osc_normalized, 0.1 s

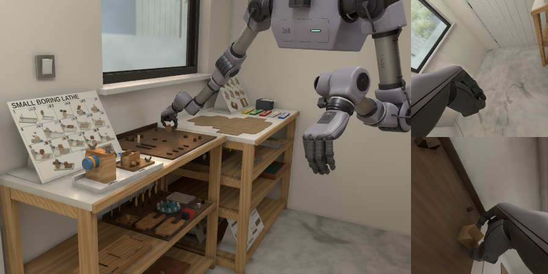R 56 -861 43, -40 -30 -87, 47 -88 9, 27, tips 15 17 125, 23 75 126, 5 43 74, -11 40 66, -27 38 59. L 345 322 213, -3 16 -99, -100 5 4, 0, tips 14 -41 123, 21 -51 125, 5 -50 125, -11 -51 122, -29 -52 109. Base. Camera 1065 841 493, -57 -78 -25, -81 58 4

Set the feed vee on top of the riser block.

[0.000, 0.000, 0.000, 0.000, 0.000, 0.000, 0.65, 0.000, 0.000, 0.000, 0.000, -0.011, 0.000, 0.000, 0.000, 0.000, 0.000, 0.000, 0.000, 0.000, 0.000, 0.000, 0.000, 0.000, 0.000, 0.000, 0.000, 0.000, 0.99, 0.000, 0.000, 0.000, 0.000, 0.000, 0.000, 0.000, 0.000, 0.000, 0.000, 0.000, 0.000, 0.000, 0.000, 0.000, 0.000, 0.000, 0.000]
